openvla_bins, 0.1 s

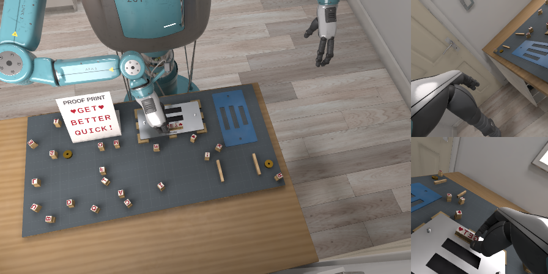R -122 -33 925, 21 36 91, 19 90 -40, 3, tips 15 34 124, 16 59 125, 6 45 62. L 343 -281 935, -5 43 90, -22 -89 41, 96, tips 15 12 123, 21 -106 124, 4 -106 125. Base. Camera 876, 5 -43 -90

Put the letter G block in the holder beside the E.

128 128 127 128 128 128 0 127 122 129 127 132 128 128 128 128 128 128 128 128 128 128 255 128 128 128 128 128 128 128 128 128 128 128 128
